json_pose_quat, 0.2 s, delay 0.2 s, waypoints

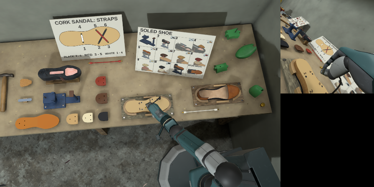R 231 -499 121, 17 -53 -83, 24 -80 55, 1, tips 17 35 124, 16 57 126, 6 46 61. Base. Camera 382 -213 1482, -10 -26 -96, -94 33 0
{"arm": {"position": [0.231, -0.499, 0.121], "rotation": [0.285, 0.947, 0.141, 0.046], "gripper": 0.001, "thumb": [0.017, 0.035, 0.124], "index": [0.016, 0.057, 0.126], "middle": [0.006, 0.046, 0.061]}, "base": [0.000, 0.000, 0.000]}

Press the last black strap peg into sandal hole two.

{"arm": {"position": [0.230, -0.491, 0.102], "rotation": [0.268, 0.931, 0.240, -0.068], "gripper": 0.000, "thumb": [0.019, 0.050, 0.119], "index": [0.018, 0.041, 0.119], "middle": [0.006, 0.046, 0.062]}}
